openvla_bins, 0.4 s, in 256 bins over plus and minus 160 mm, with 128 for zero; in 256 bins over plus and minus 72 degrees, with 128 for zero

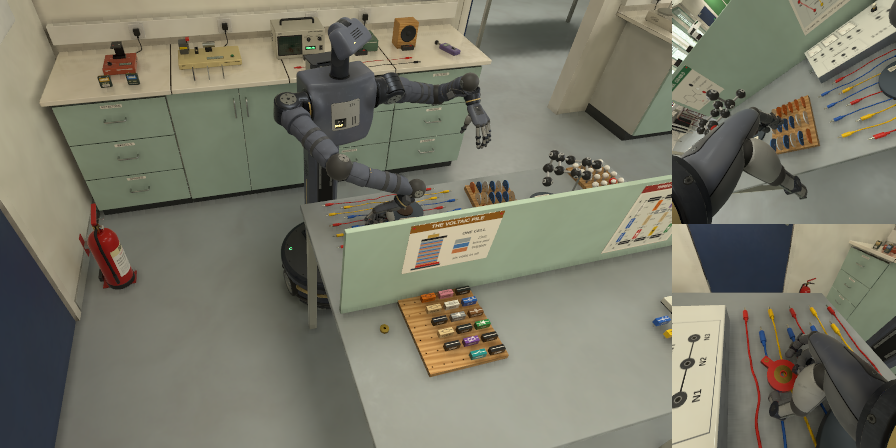R 165 27 1742, -17 93 33, -95 -24 21, 40, tips 16 10 116, 16 85 117, 6 44 75, -10 40 66, -21 39 60. L 554 -352 1834, -3 72 70, -43 -64 64, 96, tips 15 12 123, 21 -106 124, 4 -106 125, -13 -107 122, -28 -104 102. Base. Camera 1238, 3 -71 -70

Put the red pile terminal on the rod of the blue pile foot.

129 131 130 128 128 128 88 129 133 121 128 124 123 128 128 128 128 128 128 128 128 128 128 128 128 128 128 128 255 128 128 128 128 128 128 128 128 128 128 128 128 128 128 128 128 128 128
